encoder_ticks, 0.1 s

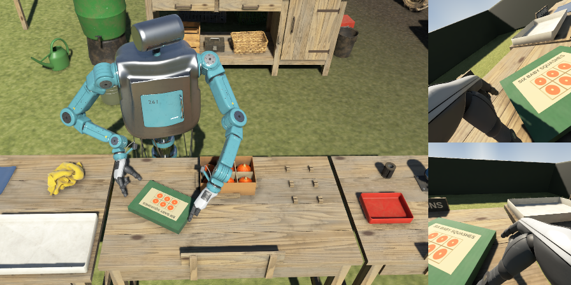R joints -12 42 -35 127 -25 -57 119, 368 -201 56, 43 47 -77, 74 -67 1, 68, tips 15 -10 124, 15 103 124, 6 44 74. L joints 59 17 -65 53 82 -46 -18, 573 61 55, -18 -21 -96, -74 67 0, 68, tips 15 10 124, 16 -104 125, 6 -43 74. Torso joints 369. Base. Camera 1596 -158 1468, -70 20 -69, 25 97 2
1911,2521,1655,3492,1767,1397,3398,68,15,-10,124,15,103,124,6,44,74,2722,2240,1304,2647,2984,1520,1846,68,15,10,124,16,-104,125,6,-43,74,369,0,0,2048

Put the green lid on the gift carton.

1915,2514,1653,3480,1763,1403,3397,68,16,-10,123,15,103,124,6,44,74,2720,2236,1306,2639,2986,1522,1837,68,15,10,124,16,-103,125,6,-43,74,369,0,0,2048
